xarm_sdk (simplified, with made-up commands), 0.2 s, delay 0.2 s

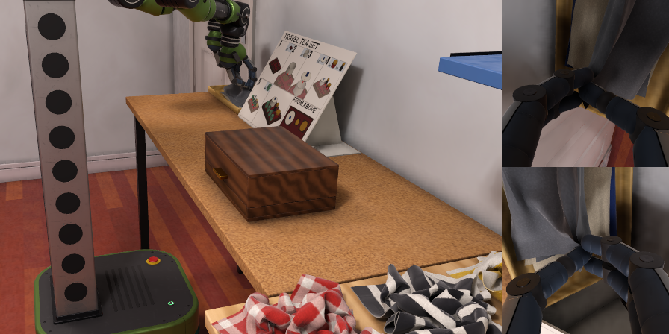R 485 136 864, 52 7 -85, 85 -1 52, 0, tips 0 -5 146, 12 5 147, -12 5 147. L 499 307 886, 52 -7 -85, -85 -3 -52, 0, tips 0 3 140, 12 -2 147, -12 -10 142. Base. Camera -164 -1586 1263, 34 87 -35, 94 -35 3
right.set_servo_cartesian([485.1, 136.3, 864.2, 148.4, -3.8, 91.4])
right.set_gripper_position(0)
right.move_thumb(0.0, -4.6, 145.7)
right.move_index(11.5, 4.9, 147.0)
right.move_middle(-11.5, 5.1, 146.7)
left.set_servo_cartesian([498.7, 307.1, 885.8, -148.5, -4.0, -90.7])
left.set_gripper_position(0)
left.move_thumb(0.0, 2.8, 140.4)
left.move_index(11.5, -1.5, 147.3)
left.move_middle(-11.5, -9.9, 142.2)
base.move(0.0, 0.0, 0.0)

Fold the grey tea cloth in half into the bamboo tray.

right.set_servo_cartesian([497.7, 135.8, 851.1, 149.3, -3.8, 91.4])
right.move_thumb(0.0, 23.9, 126.8)
right.move_index(11.5, -18.6, 134.2)
right.move_middle(-11.5, -17.8, 133.7)
left.set_servo_cartesian([514.6, 307.3, 864.6, -149.3, -3.7, -90.6])
left.move_thumb(0.0, -12.3, 131.2)
left.move_index(11.5, 21.6, 133.9)
left.move_middle(-11.5, -2.9, 139.2)
